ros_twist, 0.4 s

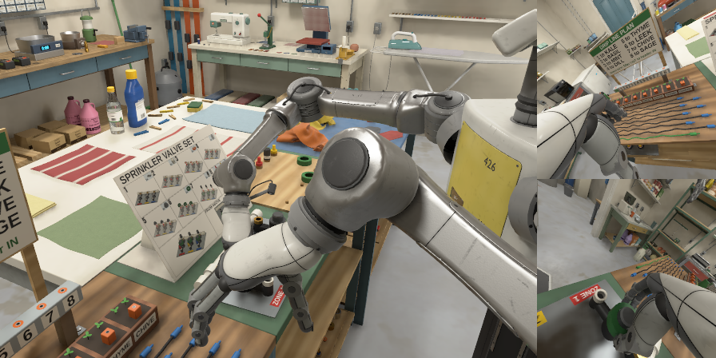R 587 -106 905, -1 0 -100, 6 100 0, 50, tips 13 17 134, 26 84 135, 6 84 135, -11 47 60. L 559 334 1179, 0 0 -100, -100 0 0, 104, tips 9 10 133, 25 -112 135, 7 -113 135, -11 -113 131. Base. Camera 560 716 1567, -4 -89 -46, -100 4 1

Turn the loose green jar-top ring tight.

right_twist: {linear: {x: 0.000, y: 0.001, z: 0.000}, angular: {x: 0.00, y: 0.00, z: 0.47}}
right_gripper: {position: 0.053}
right_thumb: {thumb_x: -0.002, thumb_y: -0.026, thumb_z: 0.003}
right_index: {index_x: 0.002, index_y: 0.016, index_z: 0.001}
right_middle: {middle_x: 0.000, middle_y: 0.017, middle_z: 0.003}
right_ring: {ring_x: 0.000, ring_y: 0.000, ring_z: 0.000}
left_twist: {linear: {x: 0.001, y: 0.001, z: -0.001}, angular: {x: 0.00, y: 0.00, z: 0.00}}
left_gripper: {position: 0.104}
left_thumb: {thumb_x: 0.000, thumb_y: 0.000, thumb_z: 0.000}
left_index: {index_x: 0.000, index_y: 0.000, index_z: 0.000}
left_middle: {middle_x: 0.000, middle_y: 0.000, middle_z: 0.000}
left_ring: {ring_x: 0.000, ring_y: 0.000, ring_z: 0.000}
cmd_vel: {linear: {x: 0.000, y: 0.000}, angular: {z: 0.000}}
